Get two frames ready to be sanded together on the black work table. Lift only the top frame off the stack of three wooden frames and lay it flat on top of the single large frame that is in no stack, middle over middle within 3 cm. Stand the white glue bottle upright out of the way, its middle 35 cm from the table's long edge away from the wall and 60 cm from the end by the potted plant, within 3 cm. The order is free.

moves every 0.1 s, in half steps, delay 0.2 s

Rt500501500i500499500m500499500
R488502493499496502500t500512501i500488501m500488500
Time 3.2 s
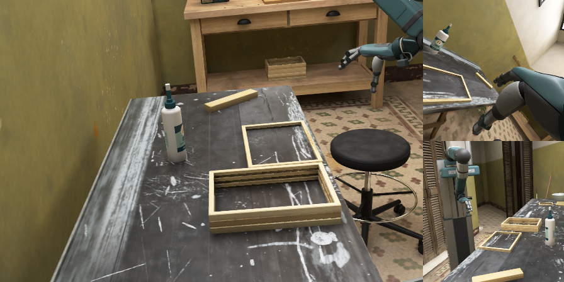C525 R595614591464588530438454563096t515488623i521606624m504606625e588518603

R471504481496488502500t500512501i500486501
R453504466493482502500t500514501i500487500m500488500
R439506449491476505500t500512500i500488500m500488500
R432508435489470507500t500512500i500488500m500488500
R429508425489468507500t500511500i500494500m500488500
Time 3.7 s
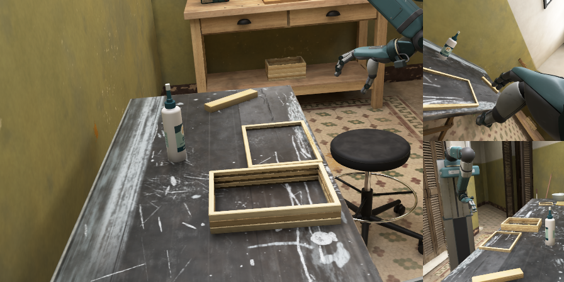C525 R587615585460589523433455558073t515503625i521589625m504592625e583516597

R433508418489468507500t500504500i500495500m500495500
R438508412491468508500t500503500i500496500m500495500
R448508407491468508500t500498500i500499500m500499500
R455508405489470507500t500509499i500494499m500496499
R461508400486470504500t500501500i500499500m500499500
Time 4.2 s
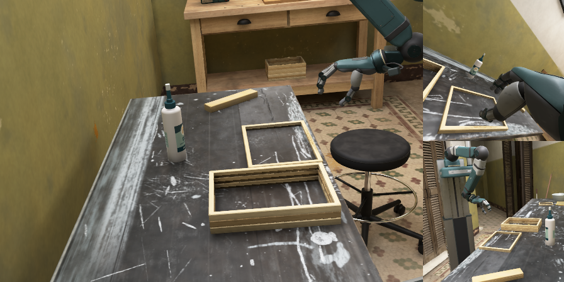C525 R569617563451587502421454541050t515514625i521578625m504579625e569514572

R467508396487470500500t501511498i500492499m500495499
R474508394488470495500t500498500i500502500m500500501
R479508394488472493500m500501500
R488506396489472491500
R494504404491474489500
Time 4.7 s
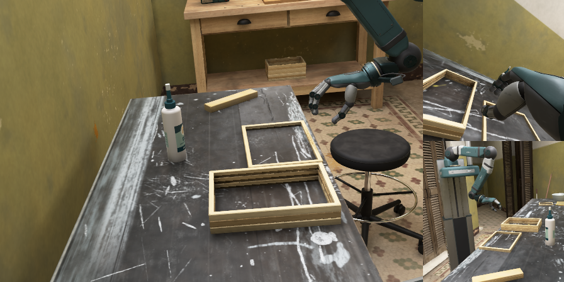C525 R561619539452586481413457525038t516521624i521573625m504575625e565512545

R498504418493480489500
R503504434495484491500
R503502459498490493500
R503500481
hold
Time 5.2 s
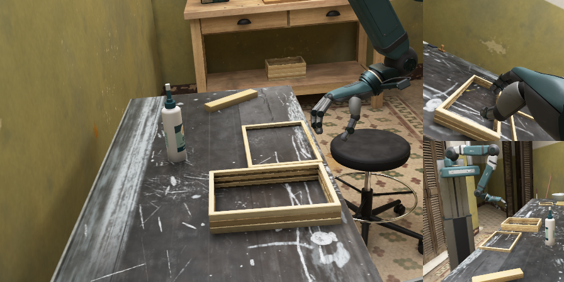C525 R560621515465588466406466509046t515516624i521577625m504577625e567506524

R500500500500500500500
R500500500
R500506500
R500520500e500520500
R500536500e500536500
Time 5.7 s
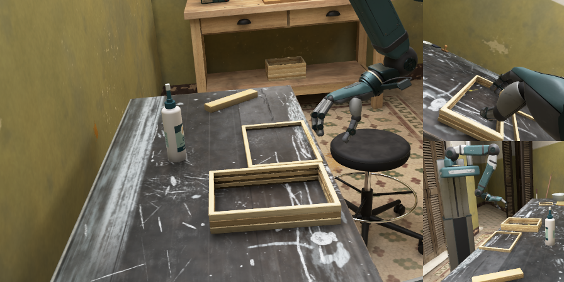C525 R560621512468588465406468507046t515516624i521577625m504577625e567505522

R500544500e500546500
R500544500e500546500
R502538501e500538500
R502524501e497526500
hold
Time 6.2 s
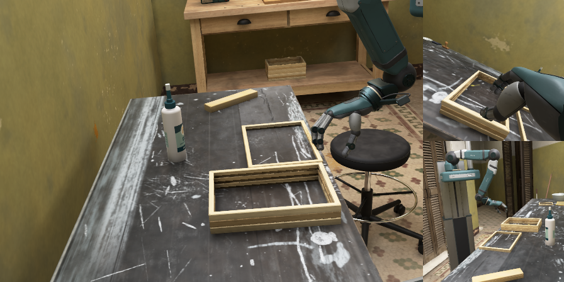C525 R560632512468588465406468507046t515516624i521577625m504577625e567514522

hold
hold
hold
hold
R494518495t500511500i500490500m500490500
R491538489500498500500t500512500i500489500m500488500
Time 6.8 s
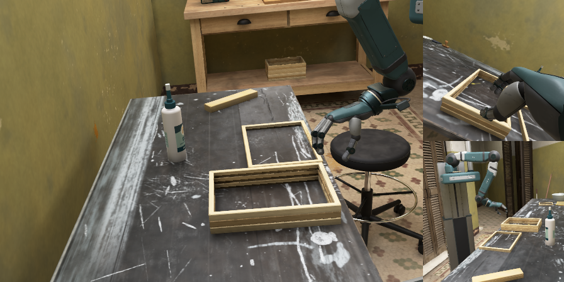C525 R560634512467588465406468507046t515516624i521577625m504577625e567518522

R487552487t500504500i500496500m500496500
R489554488500498500500t501509498i500495499m500498499
R492550491500498500500t500503500i500497500m500497500
R495542493t501510498i500493499m500495499
R497534497t502522492i499485495m500491497
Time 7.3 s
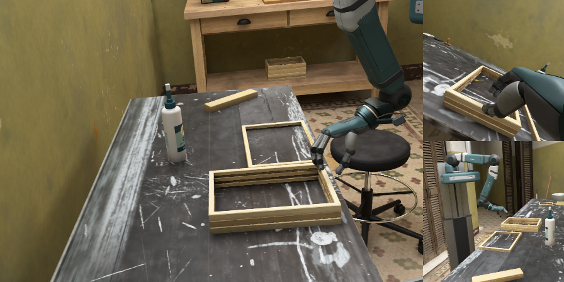C525 R557644510468588465405468505028t515526624i521568625m504569625e568526521

R498526499t500503500i500498500m500499500
Rt500508498i500496499m500497500
R500508500t498487504i501509504m500503502
Rt499487503i500510503
R500508500t499486503i500511504m500503501
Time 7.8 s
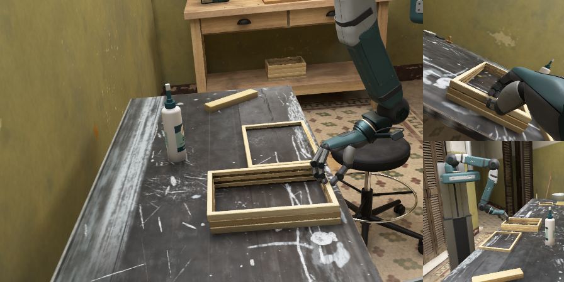C525 R557651509468588464406467505008t516538622i521558623m504563624e569533520

Rt500496501i500503501m500501500
Rt500501500i500498500
Ri500497499
R500498500
hold
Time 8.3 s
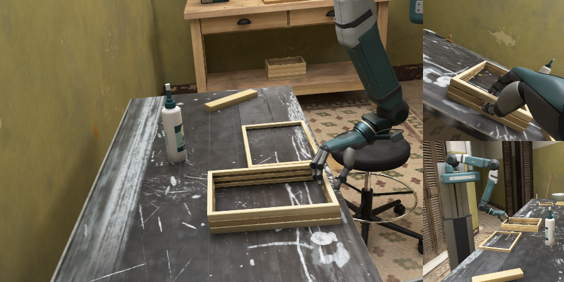C525 R557652509468588464405468505026t515526625i521568626m504566625e570533520

hold
hold
Rt500506500i500495500m500495500
hold
Rt500506500i500494500m500495500
Rt500505500i500500499m500495500
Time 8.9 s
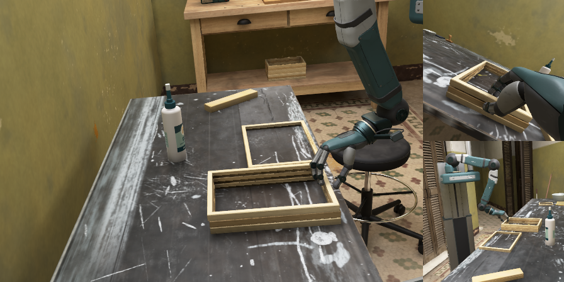C525 R557651509468588464405468505023t515528625i521565626m504566625e570533520

Rt500505500i500501500m500495500
Rt500500499m500497500
Rt500508497i500494499m500498498
Rt501515495i499489497m500495497
Rt502520492i499486495m500493496
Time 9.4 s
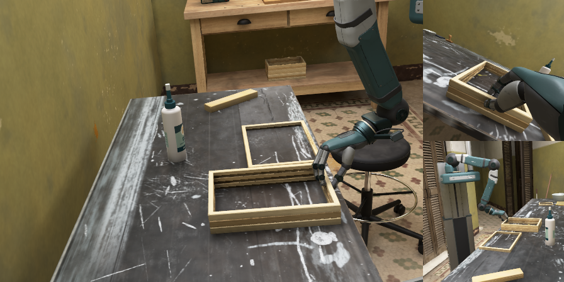C525 R557651509468588464405468505011t515535625i521562626m504559626e570533520

Rt502519493i499488496
R500490500
R500474500m501493497
R502456501i500487495
R500438503
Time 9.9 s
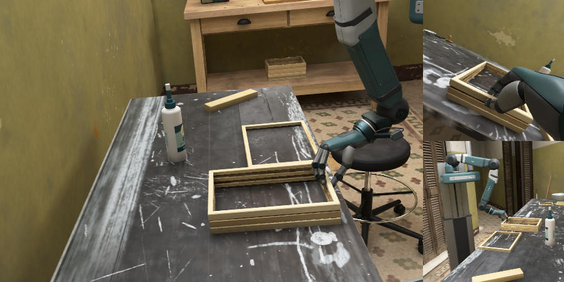C525 R557650509468588464405468505007t515537624i520560625m503559625e569532520

R499432502
R500436500
R500452500
R500478500
hold
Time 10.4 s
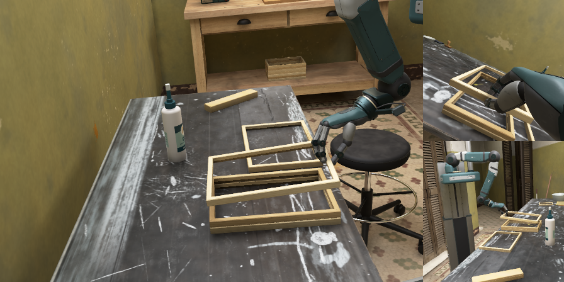C525 R557636509469588465405468505008t516537624i521560626m504559625e568518520

R500500500
hold
hold
hold
R500502500
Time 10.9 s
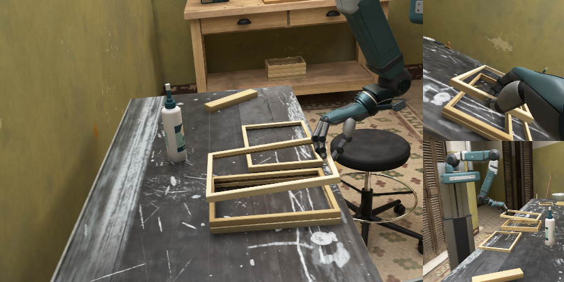C525 R557633509469588465405468505008t516537624i521560626m504559625e568515520

hold
R500500500
hold
Rt500517494
R499500504
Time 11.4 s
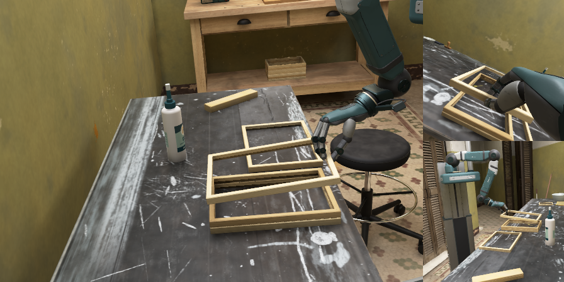C525 R557633509469588465405468505008t516537624i521560626m504559625e568515520

R497504519500506503500
R496510539499512504500
R496518561499518504500
R493522580501524506500
R497524594501528506500
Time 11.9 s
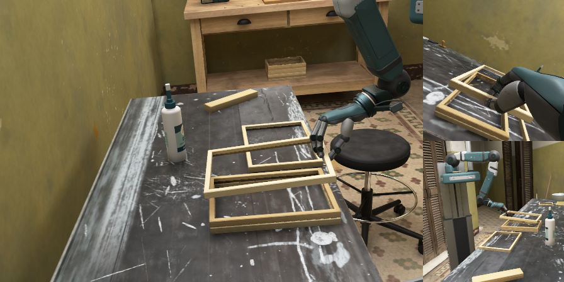C525 R556635515465587466406467510008t516537624i521560626m504559625e567517523

R505524603501530506500
R510522607501532506500
R515518609501534506500
R522514607500534503500
R529512602500534503500
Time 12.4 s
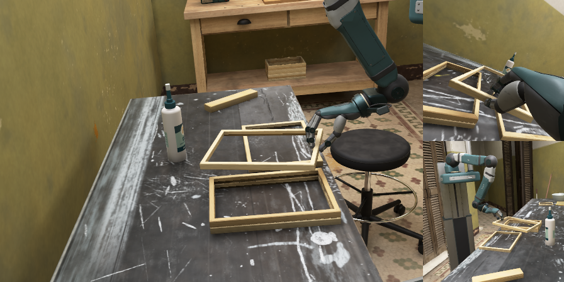C525 R556641541454586477414463535008t516537624i521560626m504559625e565528545

R529516590502530504500
R529520574502524501500
R523522556502520501500
R518522538502514501500
R509514521
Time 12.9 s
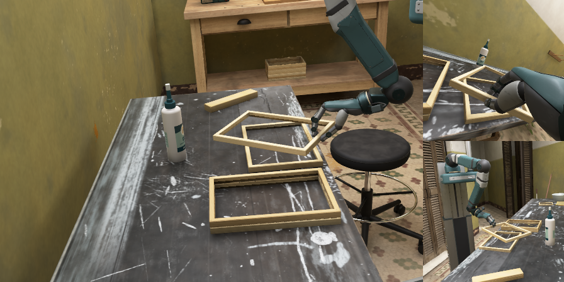C525 R563645564448585490427462556008t516537624i521560626m504559625e570536568

hold
hold
hold
R502514501
R504528501500502503500
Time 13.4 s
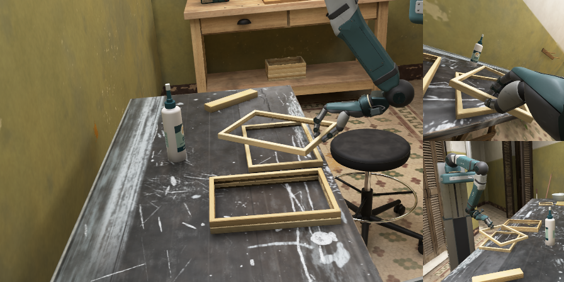C525 R564648568447585493430461559008t516537624i521560626m504559625e572539572

R504532501
R503528500500502503500
R502524501
R502518501
R500508500
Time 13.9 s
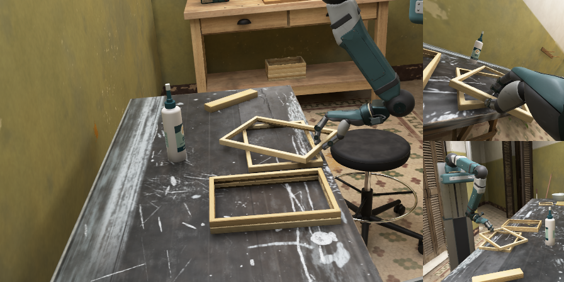C525 R565655568446584493431460560008t516537624i521560626m504559625e574545572

R501502498500500500500
hold
hold
R500502500t500508497i499493497m500496498
Rt500499500i500499500m500499500
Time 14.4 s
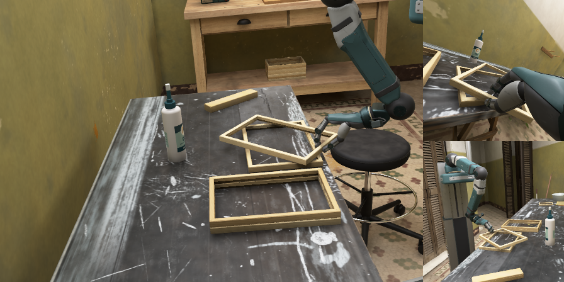C525 R565656568446584493431460560007t516537624i521560625m504559625e575547572

Rt500498500i500502500m500502500
Rt500496500i500504500m500504500
Rt500494500i500505499m500506499
Rt500494500i500504500m500504500
Rt500496500i500501500
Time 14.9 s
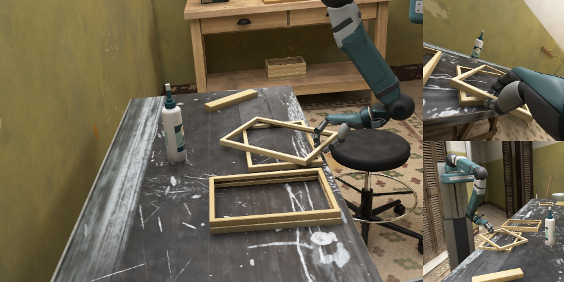C525 R565657568446584493431460560013t516534624i521563626m504561626e575547572

Ri500499500
hold
hold
R499476502t500487500i500512500m500512499
R496452502t500476500i500524500m500518500
R485432506497502500500t500467500i500533500m500533500
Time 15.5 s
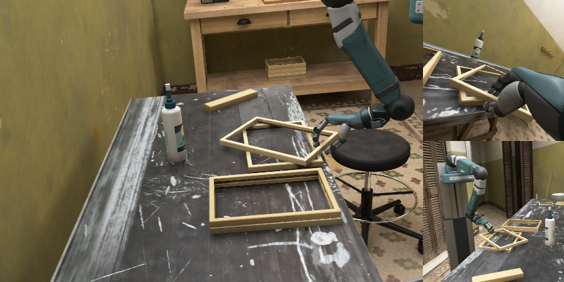C525 R565657568446584493431460560021t516529624i521565625m504565626e575548572

R470422508494502501500t500476500i500525499m500528500
R447424516491504498500t500484499i500513499
R425436524488504498500i500505499
R408454530486506498500
R401468532484506497500
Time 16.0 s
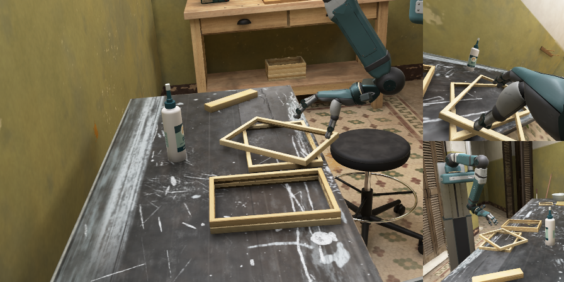C525 R556638571446584490432464564096t515492624i522602625m504603625e570528573

R399474533484506497500
R400474536486508498500
R400474536486508498500
R400474536485508496500
R400476536485508496500
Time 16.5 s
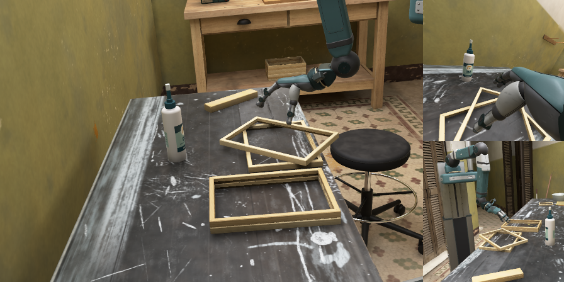C525 R532630578447583482435474571096t515490624i522603625m504603625e569508573

R401476537487508497500
R403476538487508497500
R401474540486510498500
R403476538486510498500
R404476537487510497500
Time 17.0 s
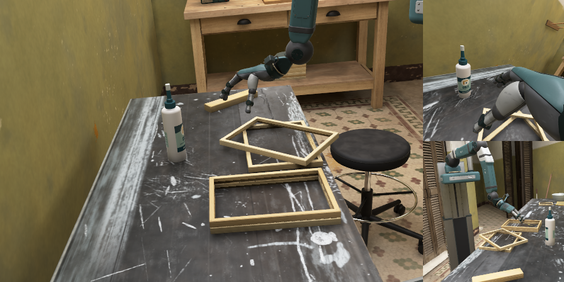C525 R502623588448581474441487580096t515490624i522603625m504603625e570501573

R415478533487508497500
R429482529490508497500
R445486525493506499500
R461490519496504499500
R481494510
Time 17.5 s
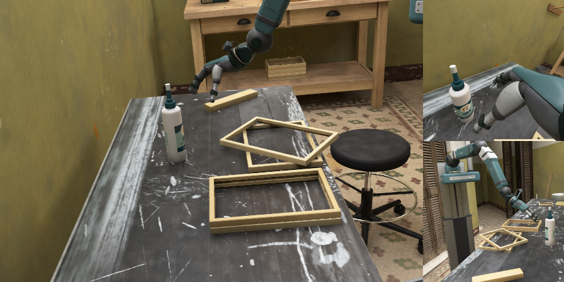C525 R479618596448579469447499585096t515490624i522603625m504603625e570504573

R496498505
hold
R502500501
R498502499t500508501i500493501m500494500
R488512493t500514501i500486501m500488500
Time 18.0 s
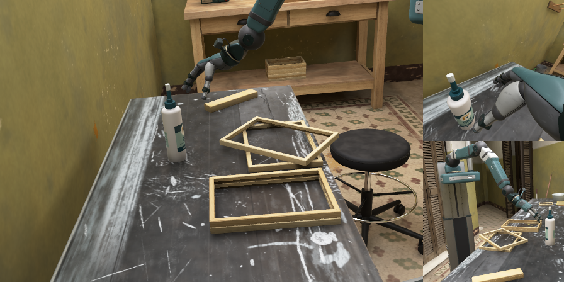C525 R475616598448579468448500585096t515490624i522603625m504603625e570506574

R477522484499496502500m500488500
R465534476500494500500t500502500i500499500m500499500
R458540470500494500500t500508500i499495500m500498500
R454544467500494503500t500502500i500498500
R454544467500494503500t500509500i500493500m500494500
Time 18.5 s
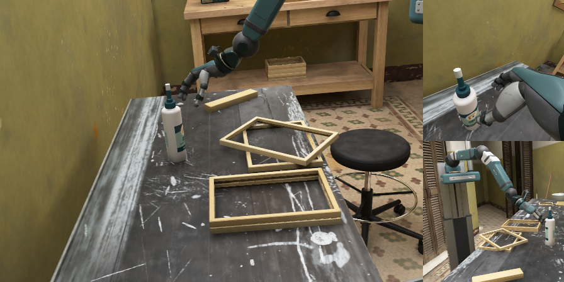C525 R469622594449579466446501584076t516502625i521592626m504594625e569513572

R462540471500494500500t500498499i500501499m500498500
R468532476500494500500t500504500i500497500m500498500
R476524482t500496500i500503500m500501500
R482518487
R490508494502498501500
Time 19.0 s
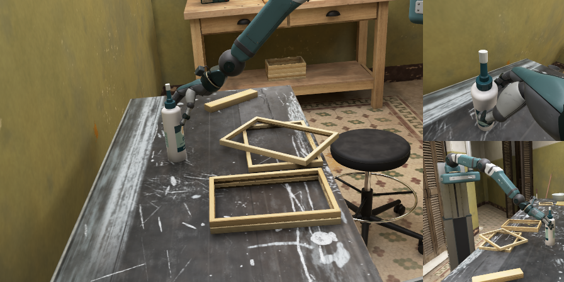C525 R460632586451579464441500581066t516508625i521587625m504589625e569534566

R497502497
hold
R500500500
hold
hold
Rt500503500i500496500m500495500
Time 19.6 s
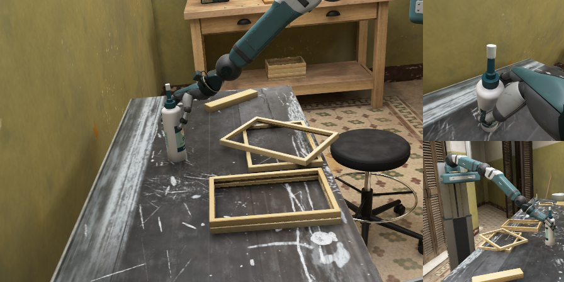C525 R457634584451579463440500580070t515505625i521589626m504590625e571542565

hold
Ri500496500m500495500
Rt500503500i500496500m500495500
Ri500496500m500495500
Rt500503500i500496500m500495500
Ri500495500m500495500
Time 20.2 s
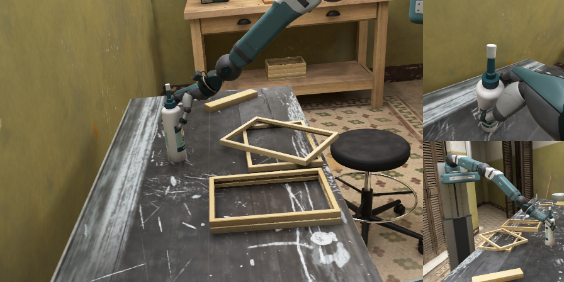C525 R457634584451579463440500580061t516508625i521584626m504584625e571542565

Rt499503500i500495500m500495500
Rt500498500i500495500m500495500
Ri500494500m500500499
Rt500508499i500495499m500498499
Rt501520498i500492498m500496499
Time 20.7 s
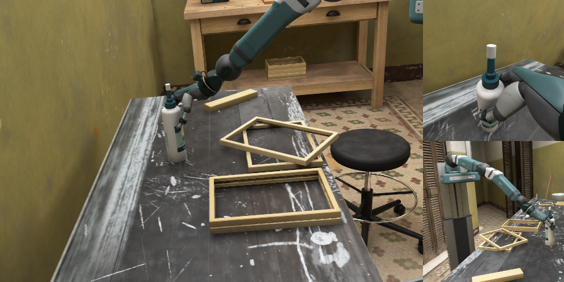C525 R457634584451579463440500580053t515510625i521578626m504578626e571542565

R501498498t501527496i499488497m500493498
R503486500t501524496i499486497m500492498
R502472501t502524496i499483497m500489498
R507458501499502502500
R516450500
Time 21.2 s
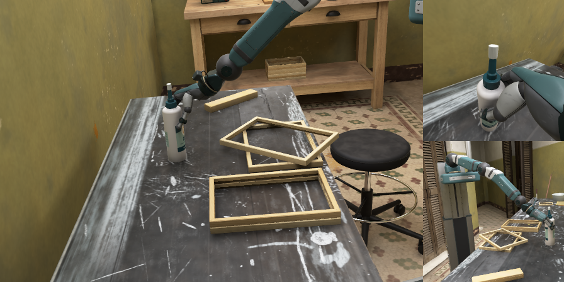C525 R457634584451579463440500580049t515513624i521576625m504577625e570540565

R523452501
R526462501
R517478498
hold
R501498498498500499500
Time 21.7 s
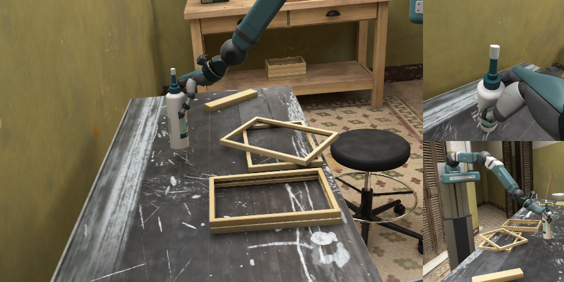C525 R461623584450578464441500581048t515512624i521575625m504576625e567521566

hold
R503498500
R521498500500500500500
R544500500
R558508499500502500500
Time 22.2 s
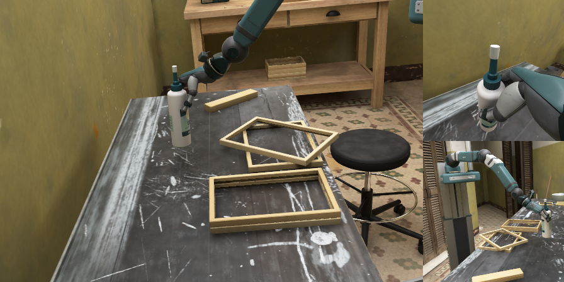C525 R462622584450579464441500581048t515512624i521575625m504576625e567519566

R561516499
R548528499
R533538499
R517538498498500499500
R508534499
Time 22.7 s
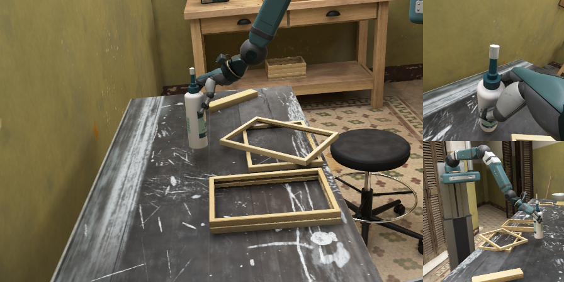C525 R476625584449579465442500582048t515512624i521575625m504576625e567512568

R504526501500500500500
R503518500
R500508500
hold
hold
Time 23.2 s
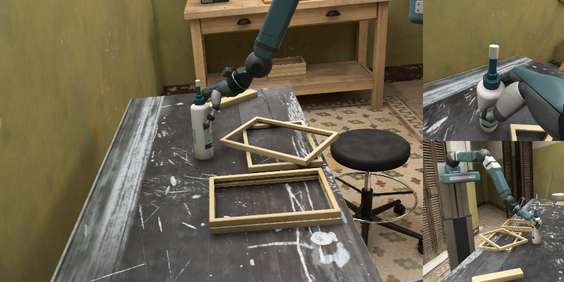C525 R478634584450579465443500582048t515512624i521575625m504576625e567519568

Rt500519497i500488498m501492498
Rt500506500i500496500m500497500
Rt500499500i500501500m500501500
Rt500497500i500503500m500503500
Rt500496500i500505500m500505500
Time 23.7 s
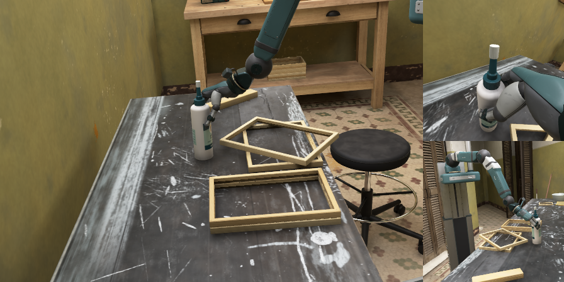C525 R478634584450579465443500582050t515511625i521576626m504576626e567520568

Rt500489500i500515500m500515500
Rt500491500i500512500m500512500
Rt500497500
Rt500502500m500501500
hold
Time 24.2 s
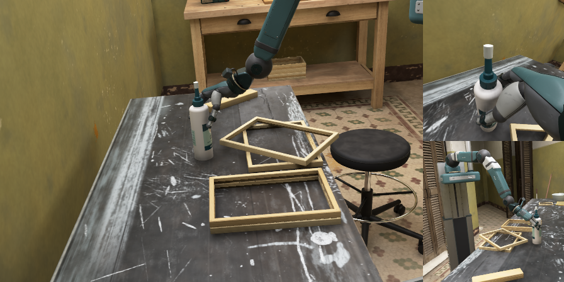C525 R478634584450579465443500582075t515500625i521590626m504590626e567520568

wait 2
R511490509500502500500t500487499i500512500m500513500
R521478518500504500500t500485498i500513499m500516499
R535466527500506500500i500510498m500513499
R543456533500508500500i500504499
R553448539500510500500
R559442542500510500500
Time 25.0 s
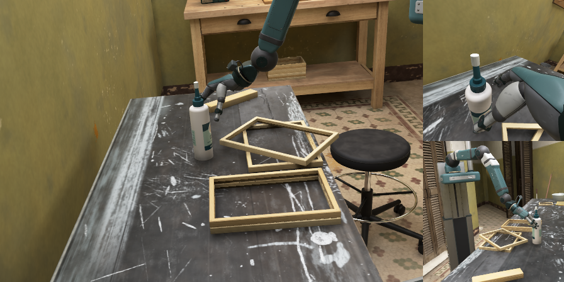C525 R484629588448579466445500584096t515489623i521601626m504606625e568513570

R560442540500510500500
R557446535500508500500
R547456529501508498500
R533468520498506499500
R518484510
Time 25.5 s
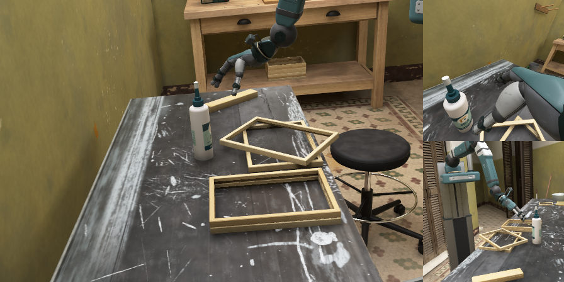C525 R497615598445579471453500588096t515488623i521606624m504606625e573495576

R505494504
hold
hold
hold
hold
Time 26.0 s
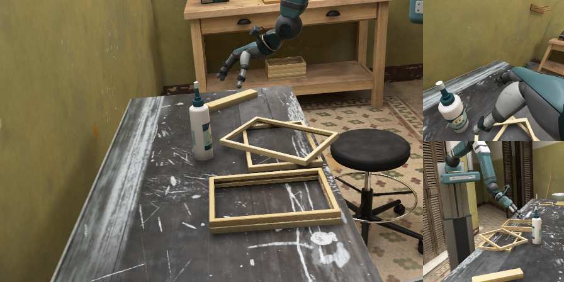C525 R502611601445579472455500589096t515488623i521606624m504606625e575489578

hold
hold
hold
hold
hold
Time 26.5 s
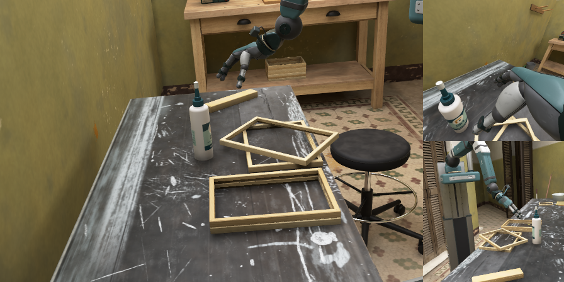C525 R502611601445579472455500589096t515488623i521606624m504606625e575489578

hold
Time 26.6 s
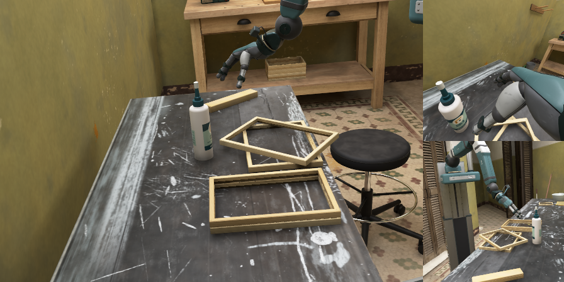C525 R502611601445579472455500589096t515488623i521606624m504606625e575489578

hold
hold
hold
hold
hold
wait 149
done
